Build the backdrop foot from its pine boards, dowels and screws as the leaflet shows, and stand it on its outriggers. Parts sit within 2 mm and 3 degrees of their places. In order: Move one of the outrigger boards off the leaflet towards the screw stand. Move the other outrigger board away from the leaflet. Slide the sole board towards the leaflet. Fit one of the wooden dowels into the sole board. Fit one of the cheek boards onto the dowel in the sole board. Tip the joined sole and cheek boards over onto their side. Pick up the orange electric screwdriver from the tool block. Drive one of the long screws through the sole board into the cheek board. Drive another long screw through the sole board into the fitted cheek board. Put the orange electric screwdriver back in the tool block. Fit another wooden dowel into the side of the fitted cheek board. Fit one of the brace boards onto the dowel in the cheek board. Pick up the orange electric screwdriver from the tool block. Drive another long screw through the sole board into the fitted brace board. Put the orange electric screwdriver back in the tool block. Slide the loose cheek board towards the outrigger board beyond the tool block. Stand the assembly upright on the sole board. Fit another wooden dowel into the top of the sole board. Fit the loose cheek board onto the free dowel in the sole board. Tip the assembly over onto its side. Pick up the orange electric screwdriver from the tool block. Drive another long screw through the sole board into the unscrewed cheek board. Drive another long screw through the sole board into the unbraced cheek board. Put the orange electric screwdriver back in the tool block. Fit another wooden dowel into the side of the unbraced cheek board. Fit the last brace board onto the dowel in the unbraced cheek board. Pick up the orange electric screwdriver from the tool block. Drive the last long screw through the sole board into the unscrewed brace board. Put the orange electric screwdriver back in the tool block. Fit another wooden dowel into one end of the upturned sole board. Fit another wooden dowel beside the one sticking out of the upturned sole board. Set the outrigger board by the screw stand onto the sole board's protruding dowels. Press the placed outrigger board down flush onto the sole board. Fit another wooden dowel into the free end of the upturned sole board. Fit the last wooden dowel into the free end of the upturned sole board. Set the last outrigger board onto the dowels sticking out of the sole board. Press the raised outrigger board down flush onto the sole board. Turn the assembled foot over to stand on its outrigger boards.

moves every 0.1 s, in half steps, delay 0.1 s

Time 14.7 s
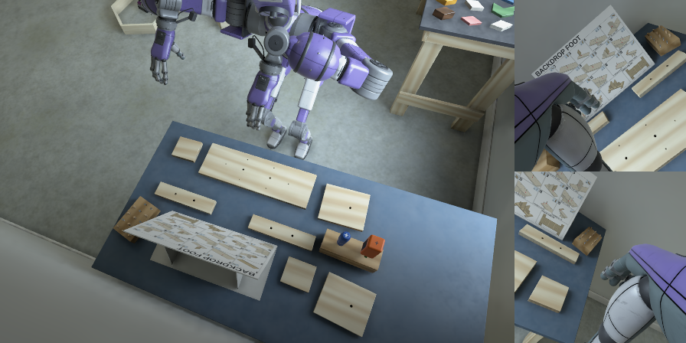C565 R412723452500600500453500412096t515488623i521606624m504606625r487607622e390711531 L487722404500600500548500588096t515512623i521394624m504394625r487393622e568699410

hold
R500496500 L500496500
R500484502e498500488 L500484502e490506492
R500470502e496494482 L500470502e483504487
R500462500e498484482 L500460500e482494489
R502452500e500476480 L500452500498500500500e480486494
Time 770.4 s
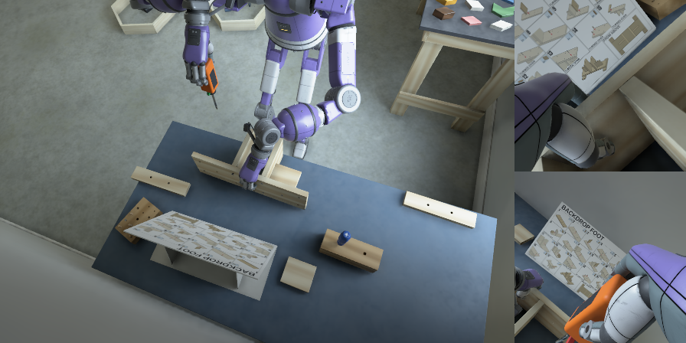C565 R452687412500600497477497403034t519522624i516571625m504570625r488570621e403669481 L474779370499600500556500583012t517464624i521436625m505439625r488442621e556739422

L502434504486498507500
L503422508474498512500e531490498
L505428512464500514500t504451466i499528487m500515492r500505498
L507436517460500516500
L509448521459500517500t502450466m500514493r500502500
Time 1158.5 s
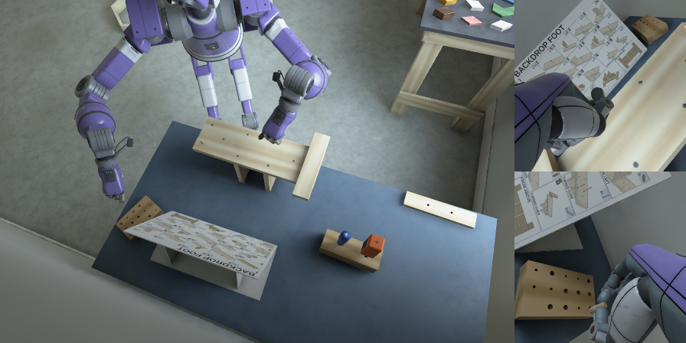C565 R365766359475597494527501404000t518536606i519554608m507545563r490542556e338737451 L500739391501600501565498576000t541418587i521457564m505460564r490463559e539740459

B469529500
B472527499
B477522499
B484515500
B494506500
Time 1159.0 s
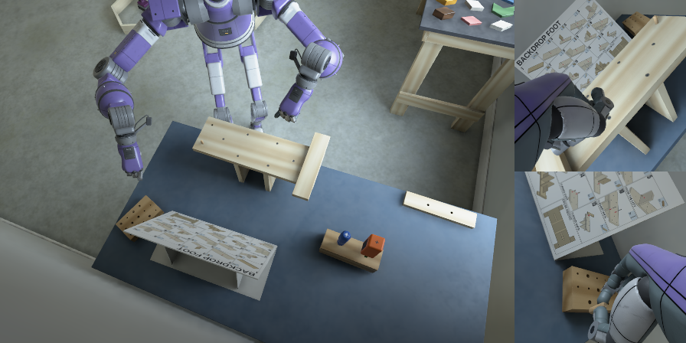C565 R377765377475597494527501404000t518536606i519554608m507545563r490542556e349737467 L513739409501600500565499576000t541418587i521457564m505460564r490463559e550740475

hold
Rt501505498i502494496r500501500
hold
hold
hold
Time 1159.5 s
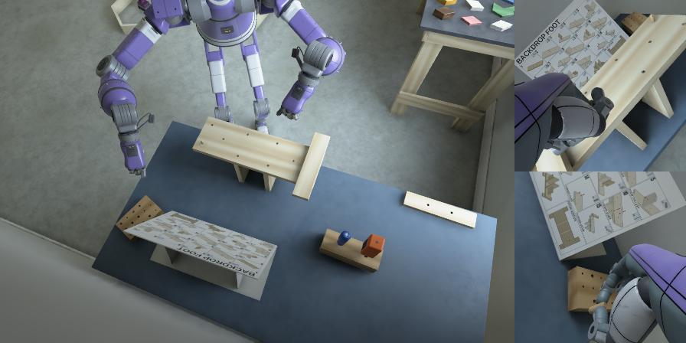C565 R377765377475597494527501404000t518536606i521554608m507545563r490543556e349737467 L513739409501600501565499576000t541418587i521457564m505460564r490463559e550740475

hold
R508488504500498500500
R517472511500494500500
R528452518499488498500
R539438524499484498500
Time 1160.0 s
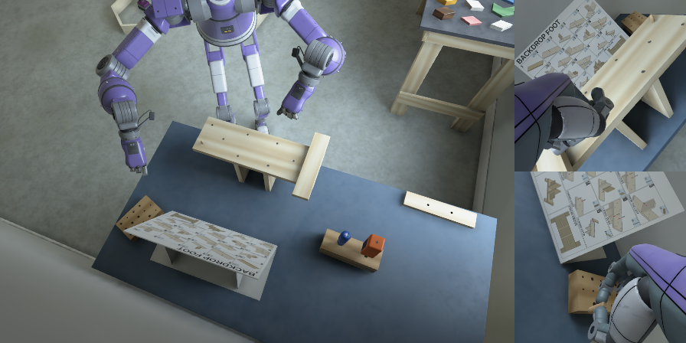C565 R379763378475597494529501404000t518536606i521554608m507545563r490543556e349737466 L513739409501600501565499576000t541418587i521457564m505460564r490463559e550740475

R546428528499484498500
R549424529499482498500
R552424530499480498500
R552432532499480496500
R562450537499478496500
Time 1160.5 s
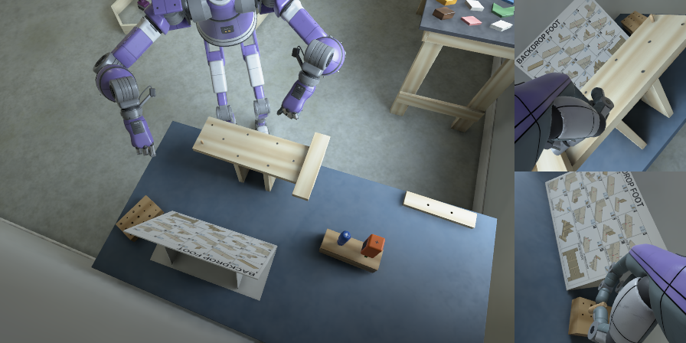C565 R392743385478597488544499410000t518536606i521554608m507545563r490543556e351731463 L513739409501600501565499576000t541418587i521457564m505460564r490463559e550740475

R570470540500474496500
R577486546500470496500
R579496548499470496500
R583502551499468496500e512506491
R584504550499468496500
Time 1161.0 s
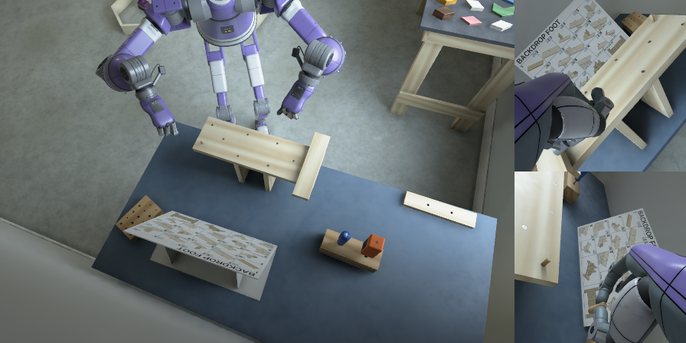C565 R412735397485597482565496424000t518536606i521554608m507545563r490543556e354731460 L513739409501600501565499576000t541418587i521457564m505460564r490463559e550740475

R581512547499470496500
R579522546499470496500
R573530543499472496500
R565536538500476496500
R545542528500482496500
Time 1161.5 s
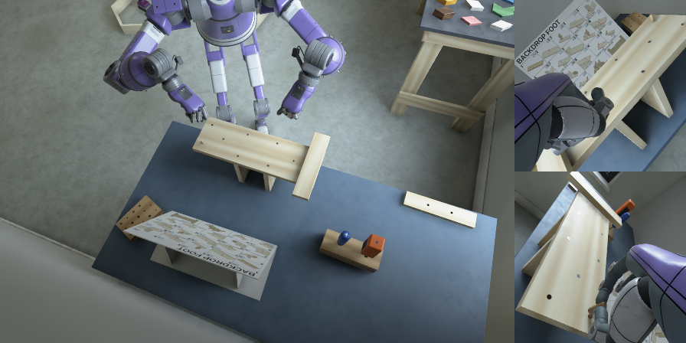C565 R434740409494597477584493446000t518536606i521554608m507545563r490543556e360736456 L513739409501600501565499576000t541418587i521457564m505460564r490463559e550740475

R527546516499490498500t502505499
R511544507500496500500
R503536501
R500522500
R500514500
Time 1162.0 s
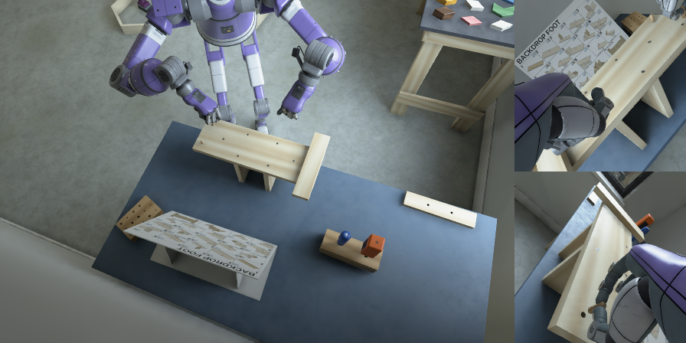C565 R441752414497597477588492454000t518536606i521554608m507545563r490543556e361743459 L513739409501600501565499576000t541418587i521457564m505460564r490463559e550740475

hold
hold
hold
R499500498498500501500
R499500496496500501500
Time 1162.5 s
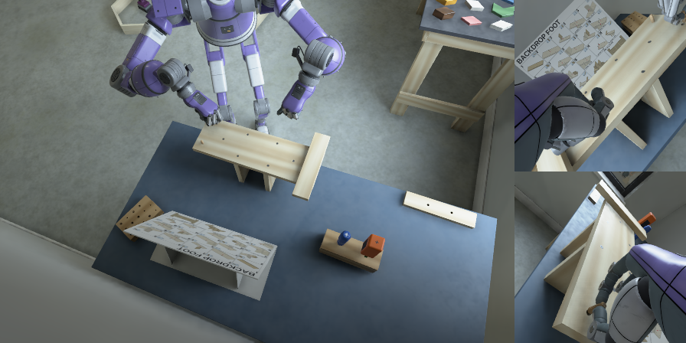C565 R441753413497597476588491454000t518536606i521554608m507545563r490543556e361743459 L513739409501600501565499576000t541418587i521457564m505460564r490463559e550740475

R499500498496498501500
R501500497496498501500
hold
R500500500
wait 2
R500502500
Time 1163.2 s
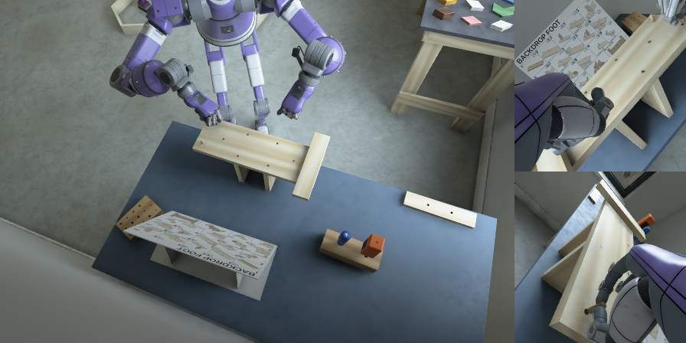C565 R441753413496596474589491455000t518536606i521554608m507545563r490543556e361743459 L513739409501600501565499576000t541418587i521457564m505460564r490463559e550740475

R500504500
R500506500t502506497i499494496
R500506500
R500506500
R500508500
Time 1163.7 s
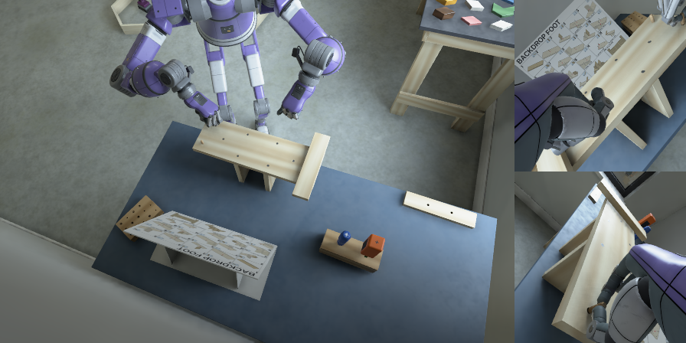C565 R441754413496596474589491455000t519536606i519554607m507545563r490543556e360744460 L513739409501600501565499576000t541418587i521457564m505460564r490463559e550740475

R500508500
R500506500
R500506500t500505499i501494497
R500506500
hold
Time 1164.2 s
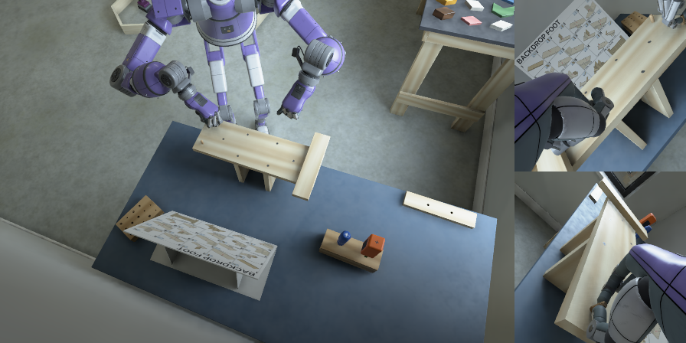C565 R441755413496596474589491455000t519536606i519554607m507545563r490543556e360744460 L513739409501600501565499576000t541418587i521457564m505460564r490463559e550740475

hold
Rt501504499i501495498
R500502500t500501499i500498499
Rt500499500i500501500
R500500500t500499500i500501500
Rt500498500i500502500
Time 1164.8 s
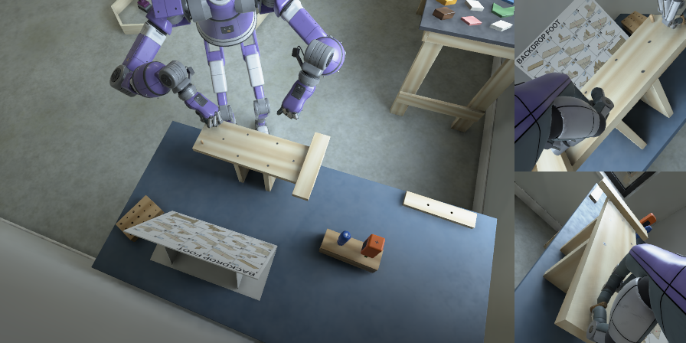C565 R441755413496596474589491455000t519535606i519555608m507545563r490543556e360744460 L513739409501600501565499576000t541418587i521457564m505460564r490463559e550740475

R500494500t500497501i500502500
R500484500t500494501i499507499m500500502r500499502
R500472500t499494500i499509500m500499506r500499505
R500462500t499496499r500497506
R500456500m499500506r500498507
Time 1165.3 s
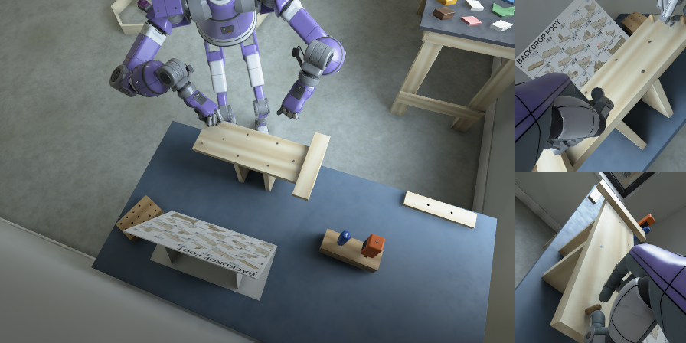C565 R441751413496596474589491455010t518529607i518564608m507544567r490542559e361742458 L513739409501600501565499576000t541418587i521457564m505460564r490463559e550740475

R500464500m499500506
R499476498r500500503
Rr500500502
Rm500500501
hold
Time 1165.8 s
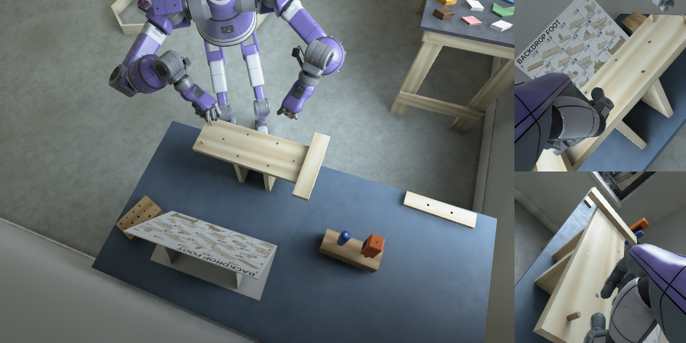C565 R441744413496596474589491455011t518528606i518566608m506544573r490540565e362739456 L513739409501600501565499576000t541418587i521457564m505460564r490463559e550740475

hold
L500486500
L500468500
L500442500
L503420501
L503410501
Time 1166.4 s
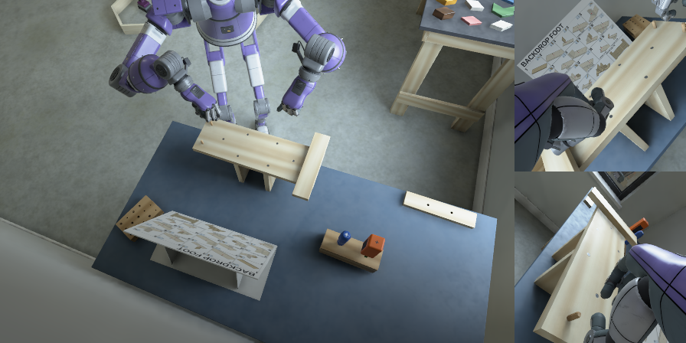C565 R441744413496596474589491455011t518528606i518566608m506543574r490540566e362739456 L513729409501600501565499576000t541418587i521457564m505460564r490463559e549732471

L503406501e494426479
L507410502e503422490
L518422504e512426504
L543446506e530438523
L565472508e541454536
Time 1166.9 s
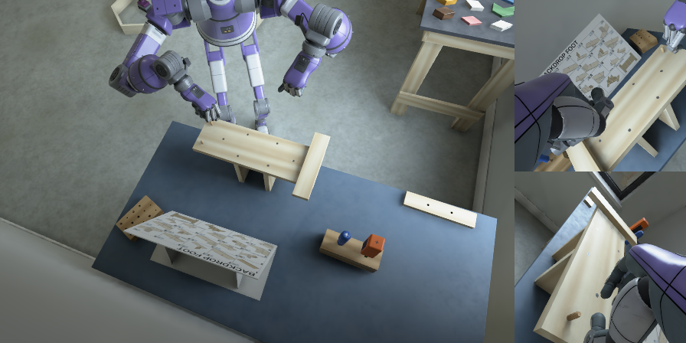C565 R441744413496596474589491455011t518528606i518566608m506543574r490540566e362739456 L515708410501600501565498576000t541418587i521457564m505460564r490463559e549715469

L577492512e546468545
L579504512e543486546
R500500500 L565528510e535508538
L545550507
L524568502
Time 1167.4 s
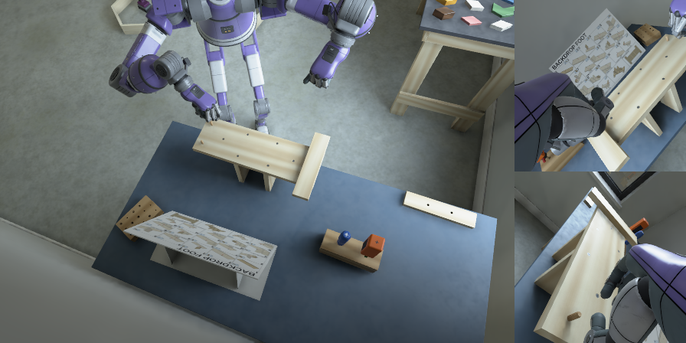C565 R441744413496596474589491455011t518528606i518566608m506543574r490540566e362739456 L534706412501600501565499576000t541418587i521457564m505460564r490463559e560709480

L509576501
L503564501
L503540501
L500518500
hold
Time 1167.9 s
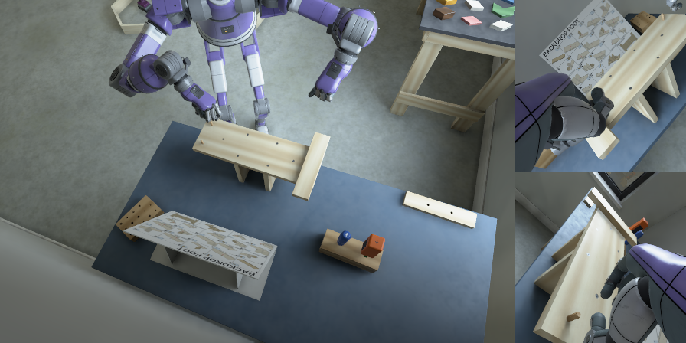C565 R441744413496596474589491455011t518528606i518566608m506543574r490540566e362739456 L538723413501600501565498576000t541418587i521457564m505460564r490463559e565719486

L500500500
L500500500
hold
hold
hold
L498498501
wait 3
R487492499
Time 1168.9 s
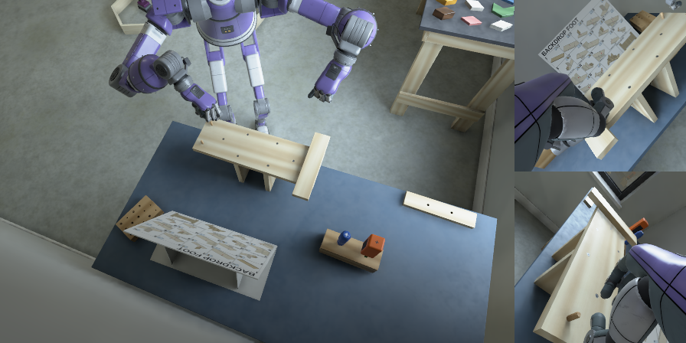C565 R441744413496596474589491455011t518528606i518566608m506543574r490540566e362739456 L537723413501600501565499576000t541418587i521457564m505460564r490463559e565719486

R471482496
R446468492
R428458488
R419452487
R423452488
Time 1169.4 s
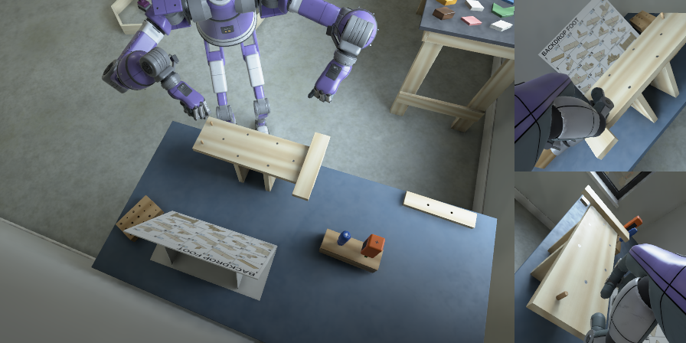C565 R428736411497596474589491455011t518528606i518566608m506543574r490540566e353733461 L537723413501600501565499576000t541418587i521457564m505460564r490463559e565719486

R442464492
R462476495
R482488496
hold
hold
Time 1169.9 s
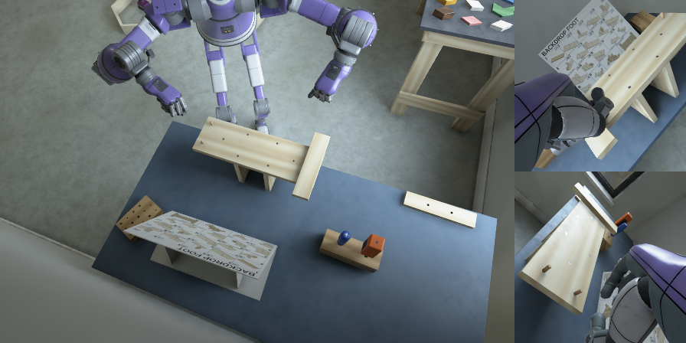C565 R416729409497596474589491455011t518528606i518566608m506543574r490540566e350730464 L537723413501600501565499576000t541418587i521457564m505460564r490463559e565719486

hold
B501501500
B505504500
B510510500
B516515500
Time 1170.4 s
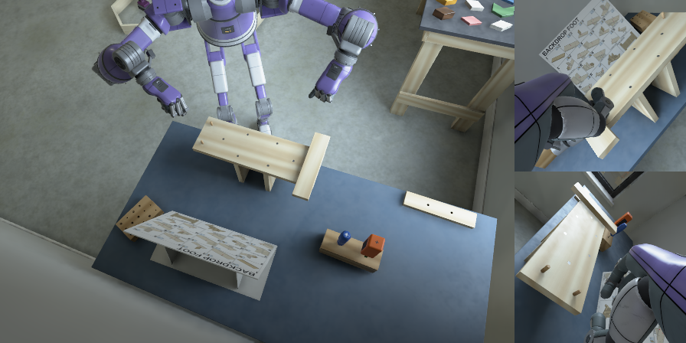C565 R418729407497596474589491455011t518528606i518566608m506543574r490540566e352730462 L539723411502600501565499576000t541418587i521457564m505460564r490463559e568719484

B521520499
L503502497 B525524499
B528528499
B531531499
B534533499
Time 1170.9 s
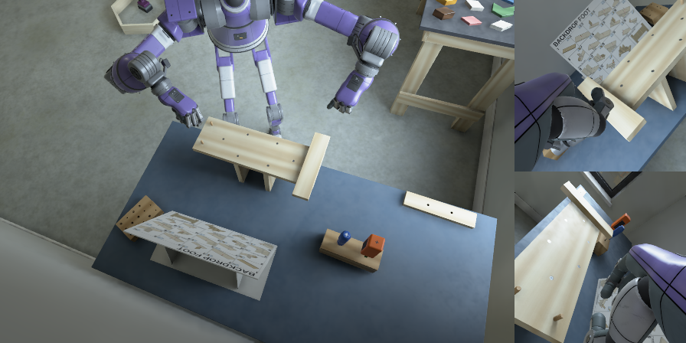C565 R434729395496596474589491455011t518528606i518566608m506543574r490540566e368730450 L555723399502600501565499576000t541418587i521457564m505460564r490463559e583719472

B536535499
B537536499
B536536499
B535535500
B535534500
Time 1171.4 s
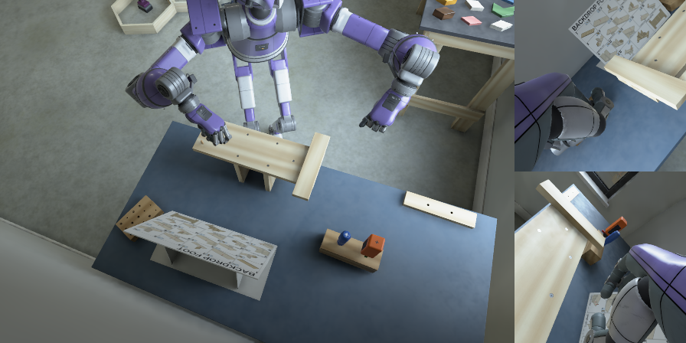C565 R456729379496596474589491454011t518528606i518566608m506543574r490540566e390730434 L577723382501600501565499576000t541418587i521457564m505460564r490463559e605719455

B532531499
B529528499
B526525499
B521521499
B517517500
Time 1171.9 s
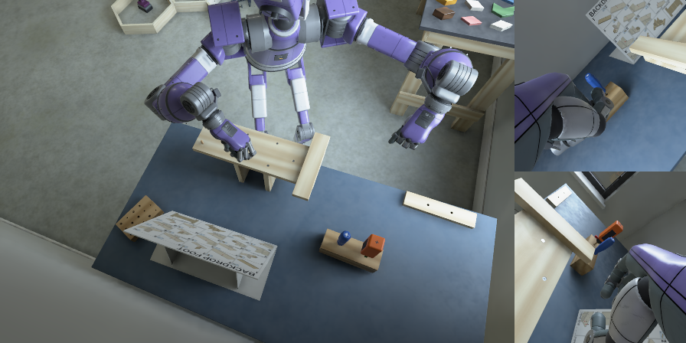C565 R473729365496596474588491454011t518528606i518566608m506543574r490540566e406730421 L594724368501600501566499575000t541418587i521457564m505460564r490463559e622719441

B512512500
B506506500
hold
hold
hold
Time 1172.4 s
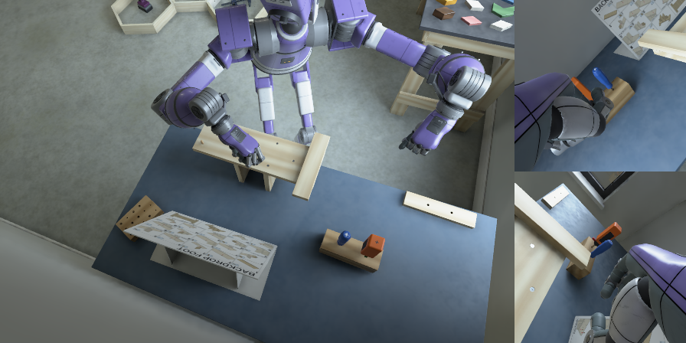C565 R476729363496596474588491454011t518528606i518566608m506543574r490540566e410730418 L597723365501600501566499575000t541418587i521457564m505460564r490463559e626719438

hold
hold
hold
L500500500
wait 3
E506501
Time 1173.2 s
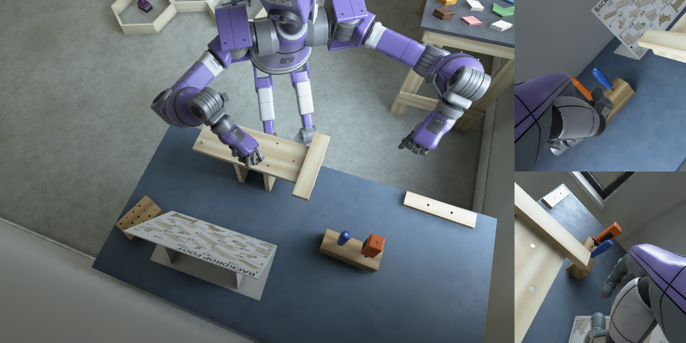C565 R476729363496596474588491454011t518528606i518566608m506543574r490540566e410730418 L597723365501600501566499575000t541418587i521457564m505460564r490463559e626719438

E526502
E558503
E591504
E618506
E635507
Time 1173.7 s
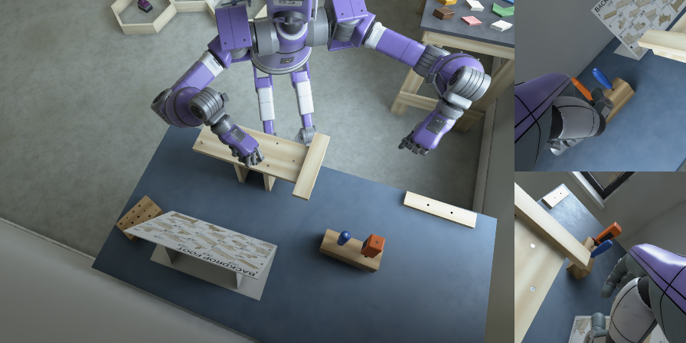C565 R476729363496596474588491454011t518528606i518566608m506543574r490540566e410730418 L597723365501600501566499575000t541418587i521457564m505460564r490463559e626719438

E640507
E630506
E606505
E572504
hold
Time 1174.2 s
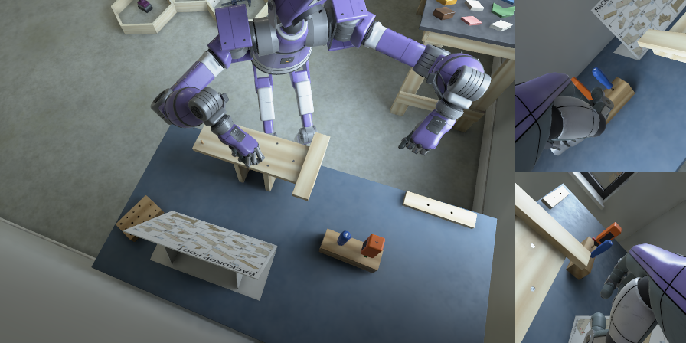C565 R476729363496596474588491454011t518528606i518566608m506543574r490540566e410730418 L597723365501600501566499575000t541418587i521457564m505460564r490463559e626719438

hold
hold
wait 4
Lt500499500i500504504
Lt503511515i499508525m500502512r500502505
Lt499544535i500489553m500491540r500501528
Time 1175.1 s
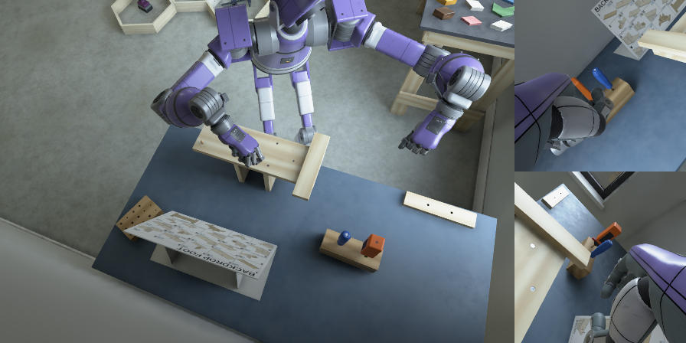C565 R476729363496596474588491454011t518528606i518566608m506543574r490540566e410730418 L597723365501600501566499575000t542419588i521458565m505460564r490463559e626719438

Lt486573535i503450559m499459557r499479555
Lt473573521i501431533m500435546r498443556
Lt476555503i500448507m500444521r498431533
Lm498469503
Lt494512497m499489500r499478498
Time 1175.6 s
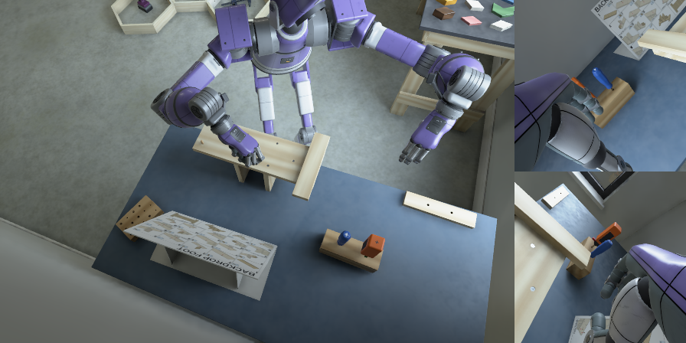C565 R476729363496596474588491454011t518528606i518566608m506543574r490540566e410730418 L597723365501600501566499575091t519505625i521397625m505400626r488406624e626719438

Lm499496500r500493498
Lr500497499
hold
L500502500t499498500i500506501m500502499r500502500
L505510497500498500500t499493501i500509501m500508499r500508500
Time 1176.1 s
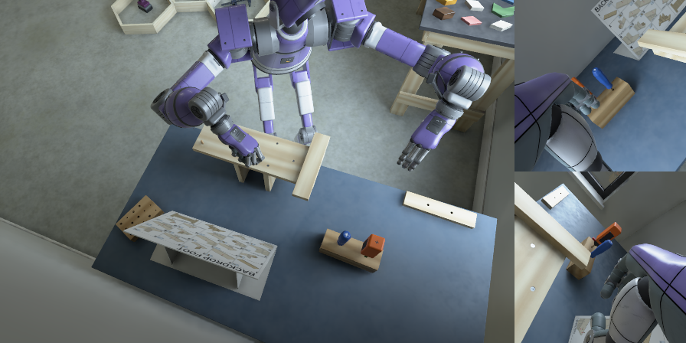C565 R476729363496596474588491454011t518528606i518566608m506543574r490540566e410730418 L597724365501600501566499575096t515511623i521396625m504394626r488394622e626719438

L513524493500496500500t500492501m500511500r500512500
L523546488500494500500t500492501i500505500m500511500r500511500
L531566481500490500500t500494500i500505500m500506500r500505500
L536578478500488500500t500498500i500502500m500501500r500502500
L539580477499488502500t500489501i500507501m500502500
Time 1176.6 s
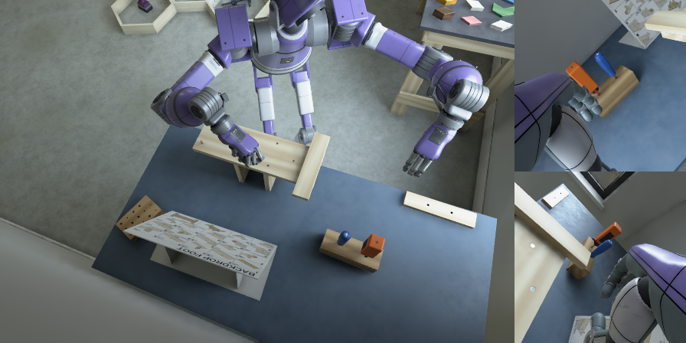C565 R476729363496596474588491454011t518528606i518566608m506543574r490540566e410730418 L603735362501600501561499579079t515501624i521406625m504407625r488406622e627723441

L539582477499486502500t500498500i500501500m500501500
L539582477500486500500
L539582477498488499500
L539580475498488499500
L537580476500488500500
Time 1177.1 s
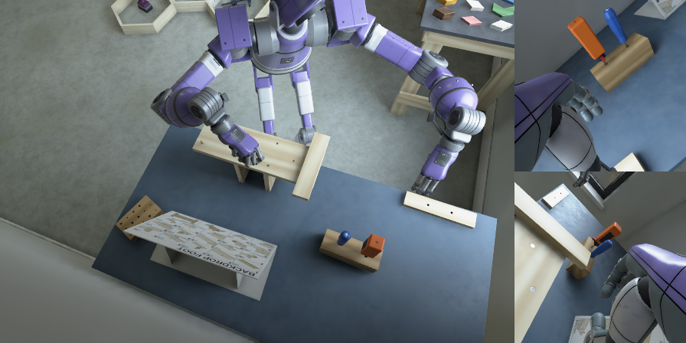C565 R476729363496596474588491454011t518528606i518566608m506543574r490540566e410730418 L614758355500600500551499586075t515498624i521408625m504408625r488407622e627732444

L537582476500486500500
L535580479497488500500
L531576481498490499500
L521570486498492499500
L511560493
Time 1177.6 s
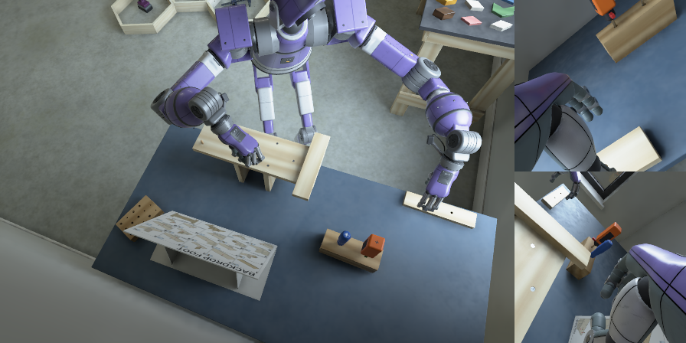C565 R476729363496596474588491454011t518528606i518566608m506543574r490540566e410730418 L623782349500600500540500592076t515498624i521408625m504408625r488407622e623740442

L504544498
L503528500
L500512500
hold
hold
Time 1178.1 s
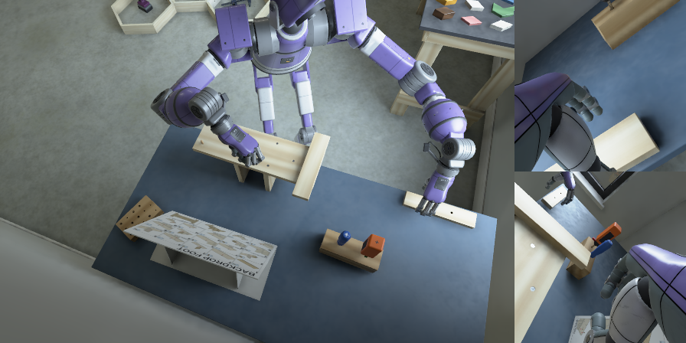C565 R476729363496596474588491454011t518528606i518566608m506543574r490540566e410730418 L624789349500600500540500592076t515498624i521408625m504408625r488407622e622742442

L500500500
hold
L500506500
L500510500
L498520499
L498528499
L498530499
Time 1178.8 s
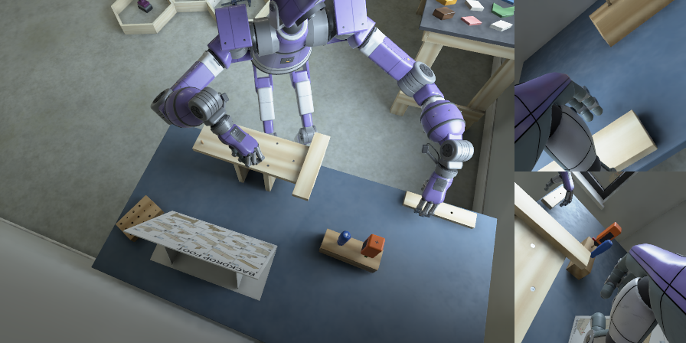C565 R476729363496596474588491454011t518528606i518566608m506543574r490540566e410730418 L624793349500600500540500592076t515498624i521408625m504408625r488407622e621744442

L500526500500498500500
L500522503
L500514500
L500506500
hold
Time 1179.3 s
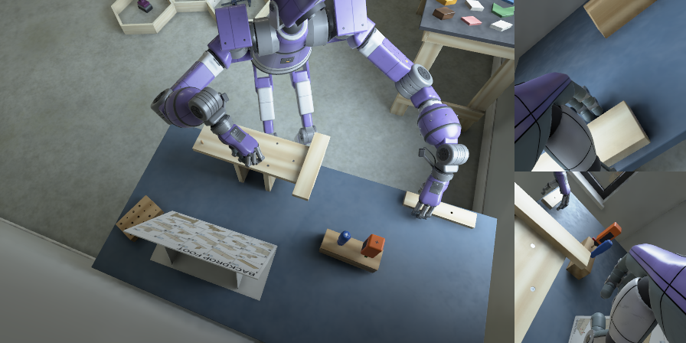C565 R476729363496596474588491454011t518528606i518566608m506543574r490540566e410730418 L624798349500600500539500592076t515498624i521408625m504408625r488407622e620746442

L500500500
hold
Lt500498500i500503500m500502500r500502500
Lt500492500i500508500m500508500r500508500
Lt500488500i500513500m500512500r500512500
Lt500488500i500512500m500512500r500512500
Lt500489500i500511500m500511500r500511500
Lt500502500i500505500m500505500r500505500
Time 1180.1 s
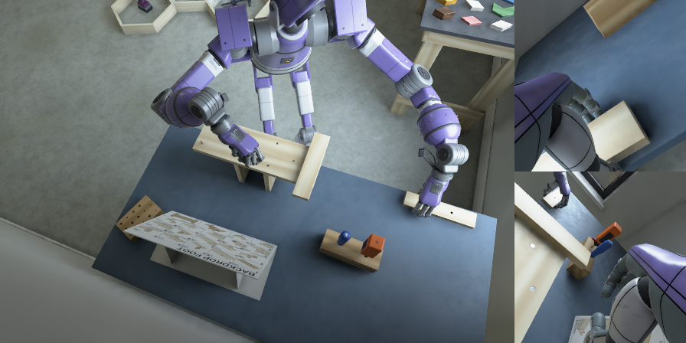C565 R476729363496596474588491454011t518528606i518566608m506543574r490540566e410730418 L624798349500600500539500592052t515487624i521420625m504420625r488420622e620746442

Lt500497500i500502500m500500499r500501500
Lt501484498i500506499m500501499r500501500
Lt502472495i500511498m500504499r500502500
Lt502470494i500514497m500507499r500504499
Lt502470493i499518496m500510498
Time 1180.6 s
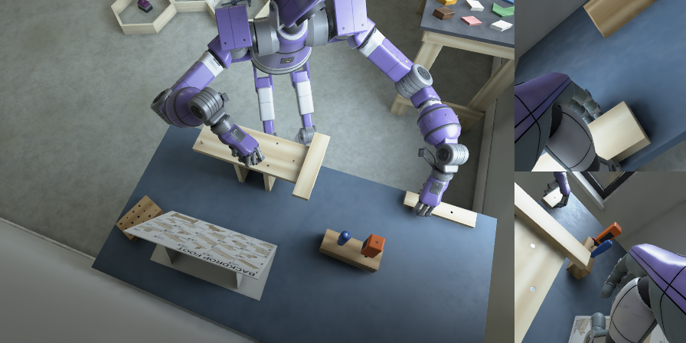C565 R476729363496596474588491454011t518528606i518566608m506543574r490540566e410730418 L624798349500600500539500592049t515485624i521422625m504421625r488421622e620746442

hold
hold
L500496500i500518497
L500488500
L500474500
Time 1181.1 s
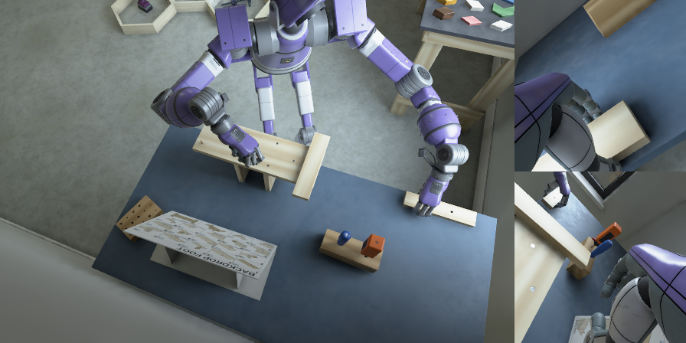C565 R476729363496596474588491454011t518528606i518566608m506543574r490540566e410730418 L624798349500600500539500592048t516485624i521422625m504422625r487422621e620746442

L500460500
L500448500
L500446500
L500454500t500471493
L500470500
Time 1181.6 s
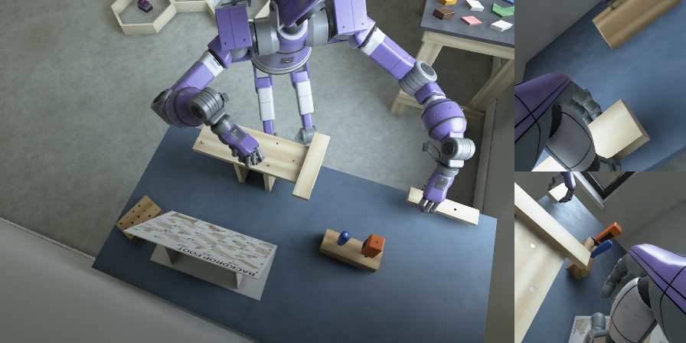C565 R476729363496596474588491454011t518528606i518566608m506543574r490540566e410730418 L624786349500600500539500592048t516485624i521422625m504422625r487422621e623741442

hold
L500496500
hold
hold
L510494510
